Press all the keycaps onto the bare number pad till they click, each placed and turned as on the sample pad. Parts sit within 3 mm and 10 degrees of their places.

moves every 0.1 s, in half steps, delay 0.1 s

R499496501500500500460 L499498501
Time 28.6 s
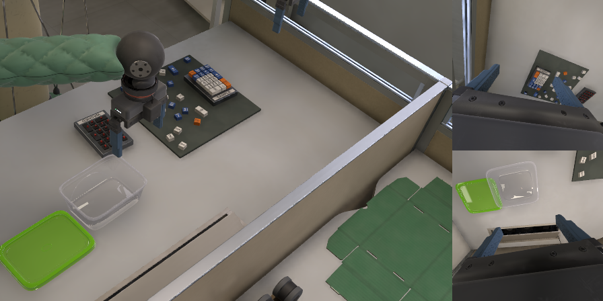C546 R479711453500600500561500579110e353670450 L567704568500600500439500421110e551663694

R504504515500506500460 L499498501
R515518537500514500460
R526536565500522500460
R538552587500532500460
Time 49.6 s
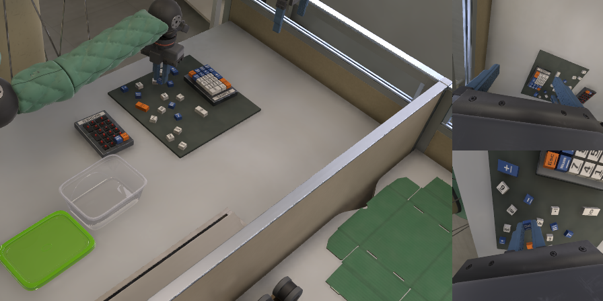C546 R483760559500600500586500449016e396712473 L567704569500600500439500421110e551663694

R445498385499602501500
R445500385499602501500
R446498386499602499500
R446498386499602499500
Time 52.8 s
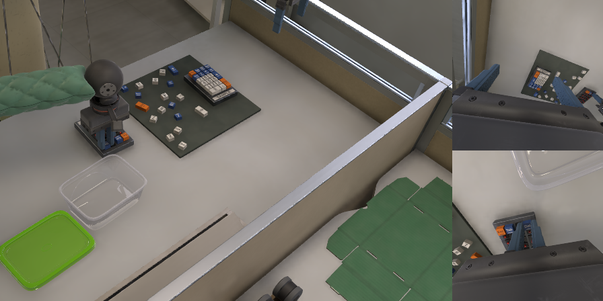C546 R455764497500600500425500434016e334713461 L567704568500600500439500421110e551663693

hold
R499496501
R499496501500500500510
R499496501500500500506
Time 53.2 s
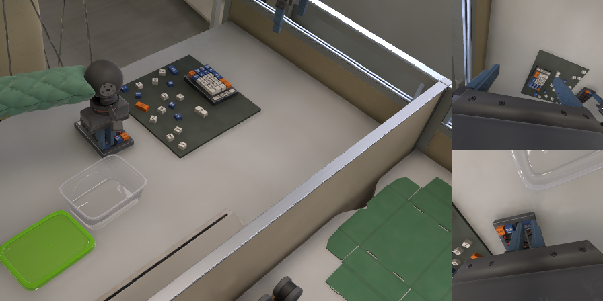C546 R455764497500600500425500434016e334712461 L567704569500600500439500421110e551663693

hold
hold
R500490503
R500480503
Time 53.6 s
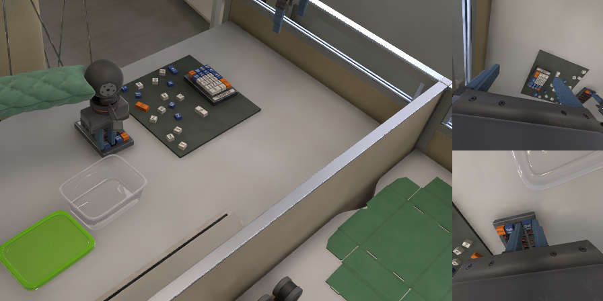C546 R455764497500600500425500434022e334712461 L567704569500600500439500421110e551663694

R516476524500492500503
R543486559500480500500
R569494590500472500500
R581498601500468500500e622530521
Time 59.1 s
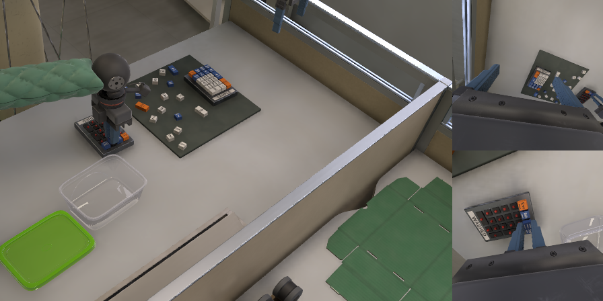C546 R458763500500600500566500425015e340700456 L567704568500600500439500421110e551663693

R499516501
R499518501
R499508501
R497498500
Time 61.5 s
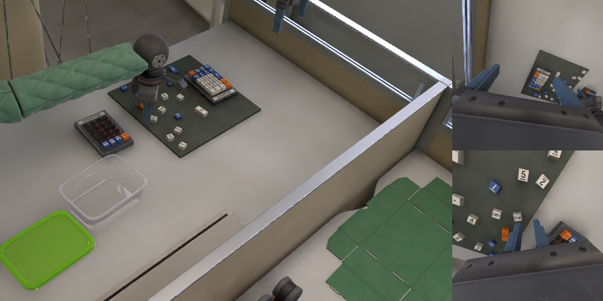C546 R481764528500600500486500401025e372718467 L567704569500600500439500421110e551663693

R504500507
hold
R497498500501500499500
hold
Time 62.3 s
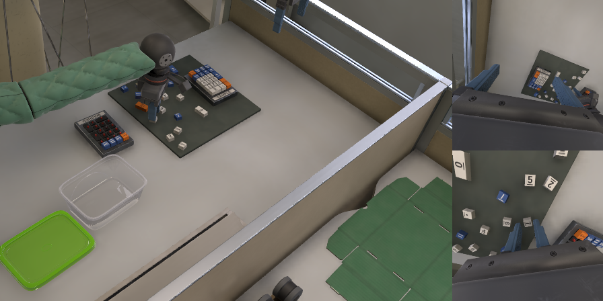C546 R482767530500600500480500402025e373720468 L567704569500600500439500421110e551663694

hold
R499496499499498499495
hold
R497498500500500500495
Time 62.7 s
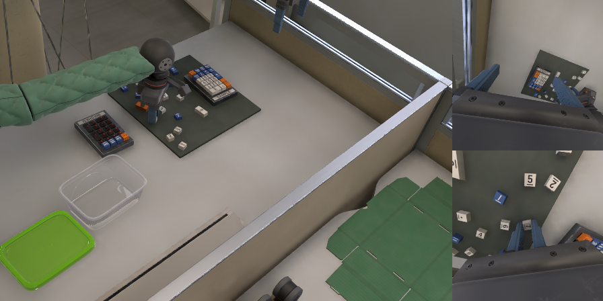C546 R482769530500600500481500402017e373720468 L567704569500600500439500421110e551663694

R497498500
R497498500500500500495
hold
hold
R497484500
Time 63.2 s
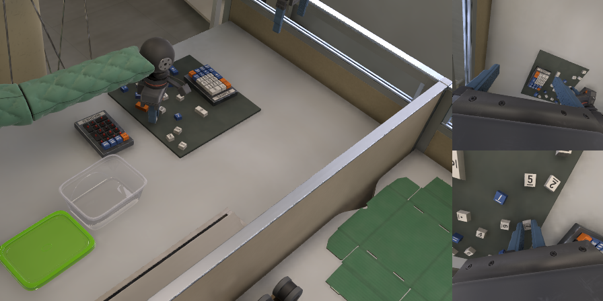C546 R482768530500600500481500402016e373720468 L567704569500600500439500421110e551663694

R490468496500492500500
R464456476500462500500
R433456454500428500500
R416472440500408500500
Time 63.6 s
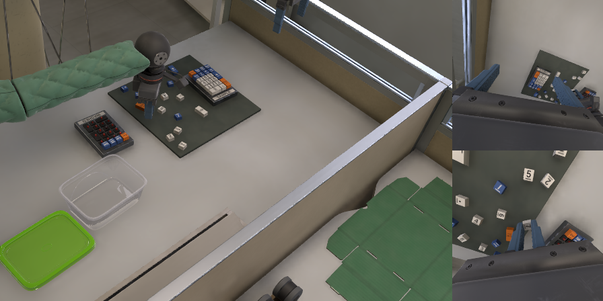C546 R475761525500600499508499400016e366712463 L567704569500600500439500421110e551663693

R411488439501404501500
R424500449501418501500
R446504464501440501500
R471504481500468500500
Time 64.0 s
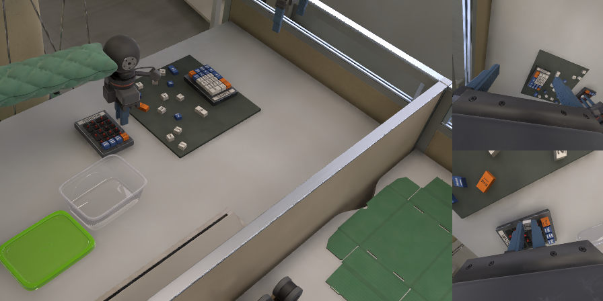C546 R460760515500600500563500422016e348703457 L567704569500600500439500421110e551663694

R491500494500490500500
hold
hold
hold
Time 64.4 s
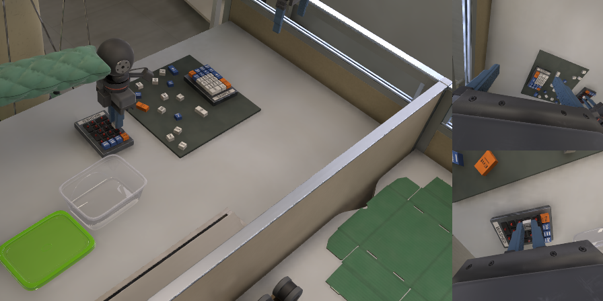C546 R459761514500600500566500425016e346702457 L567704568500600500439500421110e551663693

hold
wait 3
R499506501
R499514501
R499518501
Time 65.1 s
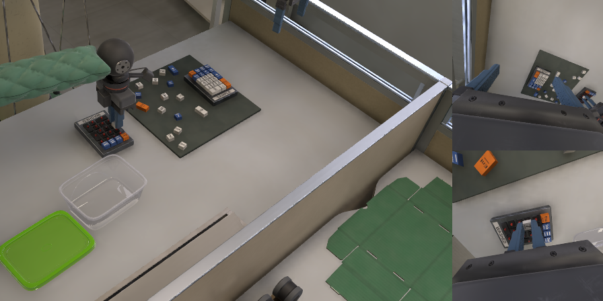C546 R459761514500600500566500425016e346702457 L567704569500600500439500421110e551663693

R499516501
R499518501
R499518501
R499510501
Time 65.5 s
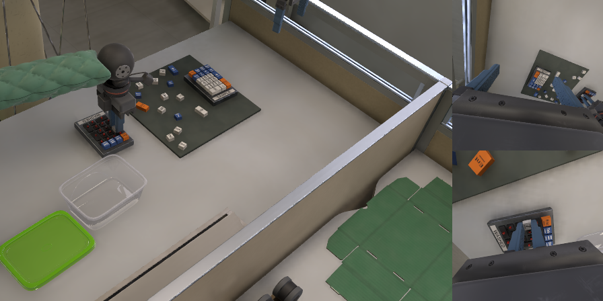C546 R459764514500600500566500425016e346704457 L566704569500600500439500421110e551663693

R499500501
R499496501
hold
hold
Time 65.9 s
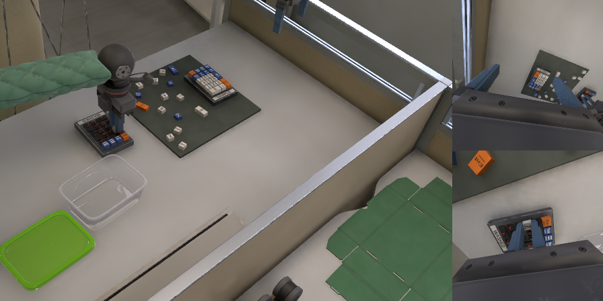C546 R459765514500600500566500425016e347704457 L567704568500600500439500421110e551663693

hold
R499496501500500500510
R499496501500500500506
hold
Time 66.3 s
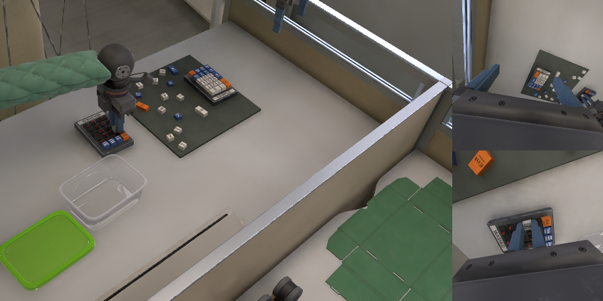C546 R459764514500600500566500425026e347704457 L567704569500600500439500421110e551663694

hold
R497496500
R497486503
R502476510500504500503
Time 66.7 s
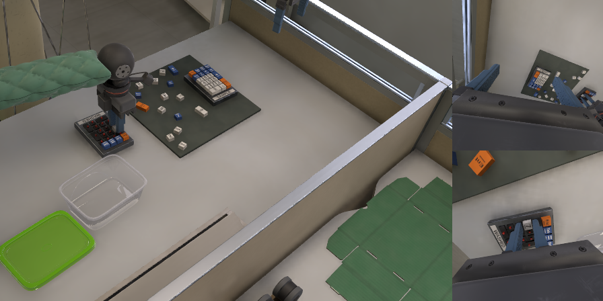C546 R459763514500600500566500425022e346704457 L567704569500600500439500421110e551663694

R516480546500514500500
R530490587500526500500
R538498613500534500500e599544530
R543498620500536500500
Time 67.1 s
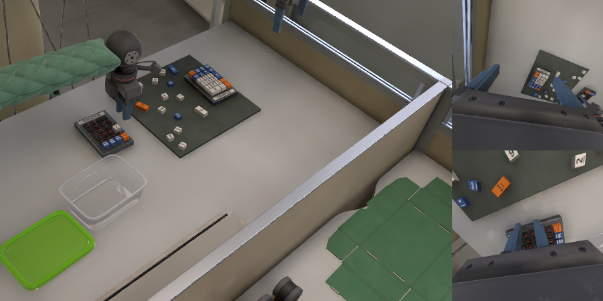C546 R465761529500600500552500415025e359709460 L567704569500600500439500421110e551663693

R544496627500536500500
R541498624500536500500
R540506622500538500500
R539512618500536500500
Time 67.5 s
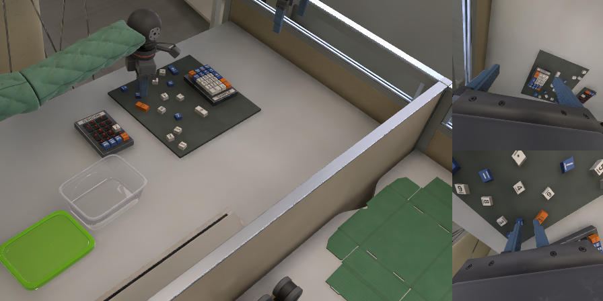C546 R474762556499600500527500404025e382720472 L567704569500600500439500421110e551663693

R531514597499528499500
R524514570500522497500
R510508535501512499500
hold
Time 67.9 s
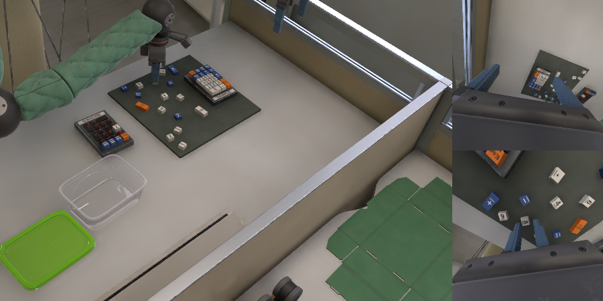C546 R480765571500600500511500401025e393727481 L567704569500600500439500421110e551663693

R497496500
hold
R497500500
R497512500
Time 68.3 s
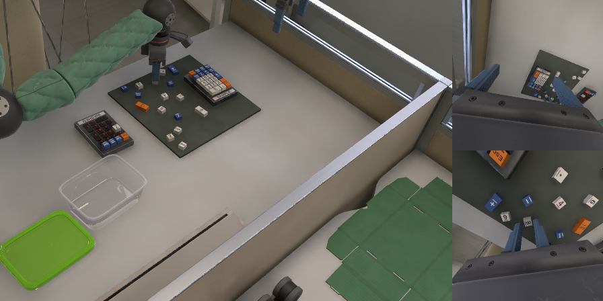C546 R480765572500600500511500401025e394728482 L567704569500600500439500421110e551663693

R499522499500498500500
R499516499
hold
hold
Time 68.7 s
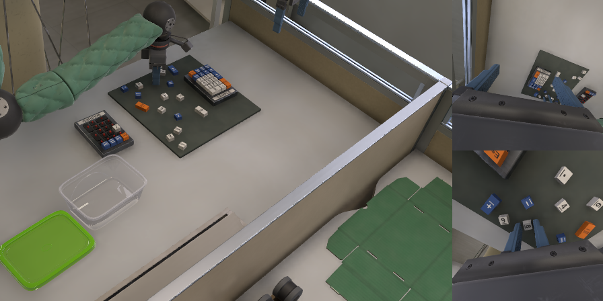C546 R480768572500600500512500401025e393729482 L567704569500600500439500421110e551663693

R497498500500500500495
hold
R497496500
R497496500500500500495
hold
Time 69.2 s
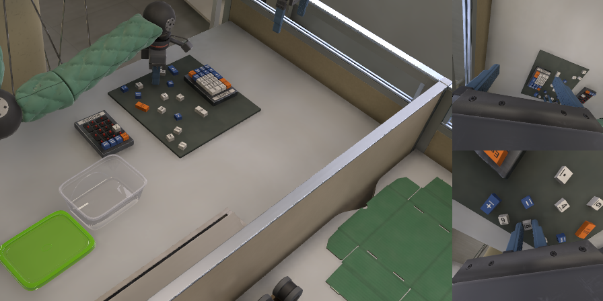C546 R480768572500600500511500401016e393729482 L567704569500600500439500421110e551663693

R497498500500500500495
hold
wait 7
R497484497
R493468490500498500500
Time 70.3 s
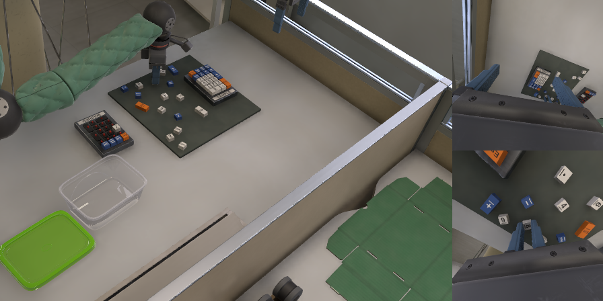C546 R480767571500600500511500401016e393729482 L567704569500600500439500421110e551663693

R478456451500486500500
R462456410500474500500
R450470382501468499500
R446490372500464500500
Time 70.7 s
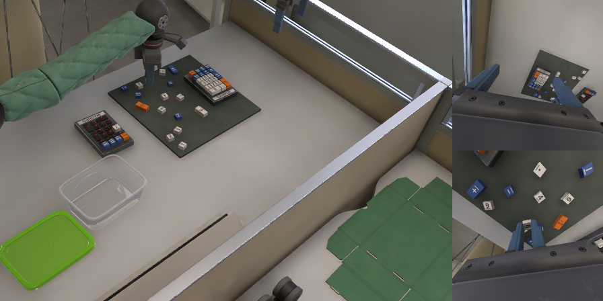C546 R473760555500600500527500404016e381719470 L567704569500600500439500421110e551663693

R447498371500462500500
R447498371500462500500
R447496371500464500500
R449498375500466500500
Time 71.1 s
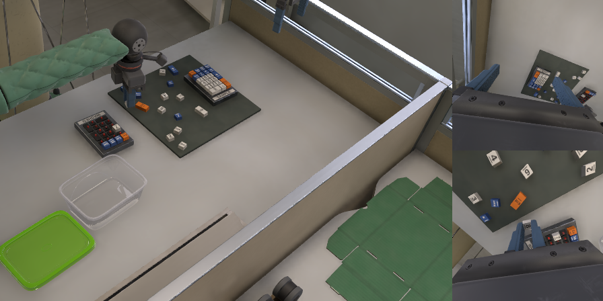C546 R463760531500600500550500413016e362710461 L567704569500600500439500421110e551663694

R458502397499472501500
R469504428499480501500
R484502462500488500500
hold
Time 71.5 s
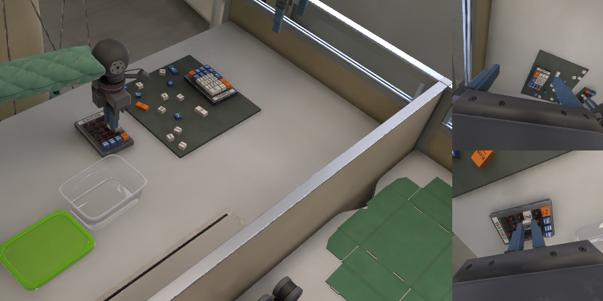C546 R455761511499600500565500424016e343702456 L567704569500600500439500421110e551663694

hold
hold
hold
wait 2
R500498503
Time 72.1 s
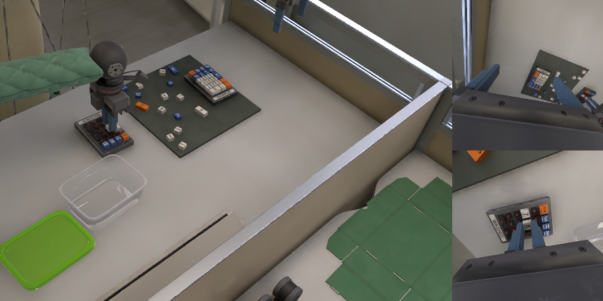C546 R455761510500600500566501425016e342701456 L567704568500600500439500421110e551663693

hold
hold
hold
R499504501
R499514501
